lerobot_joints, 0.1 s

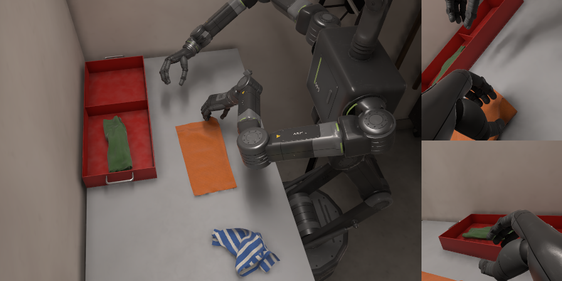R joints 94 69 -126 88 34 29 98, 523 -294 162, 17 80 -57, 94 5 35, 35, tips 15 22 125, 21 72 126, 4 72 126, -13 72 121, -28 74 109. L joints 74 -7 -102 92 30 -78 89, 379 -195 58, 8 -3 -100, -93 37 -8, 35, tips 15 -22 124, 21 -72 125, 4 -72 125, -12 -73 122, -28 -74 109. Torso joints 360. Base. Camera 555 841 1234, -9 -61 -79, -99 15 0
{"right_j1.pos": 94.3, "right_j2.pos": 68.9, "right_j3.pos": -125.8, "right_j4.pos": 88.3, "right_j5.pos": 33.9, "right_j6.pos": 29.2, "right_j7.pos": 98.4, "right_grip.pos": 36, "right_thumb_x.pos": 14.9, "right_thumb_y.pos": 21.9, "right_thumb_z.pos": 124.7, "right_index_x.pos": 21.2, "right_index_y.pos": 71.5, "right_index_z.pos": 125.5, "right_middle_x.pos": 4.3, "right_middle_y.pos": 71.8, "right_middle_z.pos": 125.5, "right_ring_x.pos": -12.6, "right_ring_y.pos": 71.5, "right_ring_z.pos": 121.2, "right_little_x.pos": -27.8, "right_little_y.pos": 73.6, "right_little_z.pos": 109.4, "left_j1.pos": 73.5, "left_j2.pos": -7.4, "left_j3.pos": -101.5, "left_j4.pos": 92.3, "left_j5.pos": 30.5, "left_j6.pos": -78.0, "left_j7.pos": 89.0, "left_grip.pos": 37, "left_thumb_x.pos": 15.0, "left_thumb_y.pos": -21.7, "left_thumb_z.pos": 124.1, "left_index_x.pos": 20.8, "left_index_y.pos": -71.9, "left_index_z.pos": 125.1, "left_middle_x.pos": 3.8, "left_middle_y.pos": -71.8, "left_middle_z.pos": 125.0, "left_ring_x.pos": -12.3, "left_ring_y.pos": -72.7, "left_ring_z.pos": 122.1, "left_little_x.pos": -27.8, "left_little_y.pos": -74.1, "left_little_z.pos": 109.3, "t1.pos": 359.6, "forward.pos": 0.0, "left.pos": 0.0, "turn_left.pos": 0.0}

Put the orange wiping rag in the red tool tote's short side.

{"right_j1.pos": 94.2, "right_j2.pos": 68.8, "right_j3.pos": -125.8, "right_j4.pos": 88.2, "right_j5.pos": 33.9, "right_j6.pos": 29.1, "right_j7.pos": 98.3, "right_grip.pos": 36, "right_thumb_x.pos": 15.0, "right_thumb_y.pos": 21.9, "right_thumb_z.pos": 124.7, "right_index_x.pos": 20.9, "right_index_y.pos": 72.2, "right_index_z.pos": 125.2, "right_middle_x.pos": 4.3, "right_middle_y.pos": 72.1, "right_middle_z.pos": 125.3, "right_ring_x.pos": -12.6, "right_ring_y.pos": 71.6, "right_ring_z.pos": 121.2, "right_little_x.pos": -27.4, "right_little_y.pos": 72.9, "right_little_z.pos": 109.4, "left_j1.pos": 73.5, "left_j2.pos": -7.5, "left_j3.pos": -101.6, "left_j4.pos": 92.2, "left_j5.pos": 30.5, "left_j6.pos": -77.9, "left_j7.pos": 89.0, "left_grip.pos": 38, "left_thumb_x.pos": 15.1, "left_thumb_y.pos": -20.2, "left_thumb_z.pos": 124.1, "left_index_x.pos": 20.8, "left_index_y.pos": -73.5, "left_index_z.pos": 125.1, "left_middle_x.pos": 3.8, "left_middle_y.pos": -73.8, "left_middle_z.pos": 125.0, "left_ring_x.pos": -12.3, "left_ring_y.pos": -74.2, "left_ring_z.pos": 121.6, "left_little_x.pos": -27.8, "left_little_y.pos": -76.2, "left_little_z.pos": 109.3, "t1.pos": 359.6, "forward.pos": 0.0, "left.pos": 0.1, "turn_left.pos": 0.0}
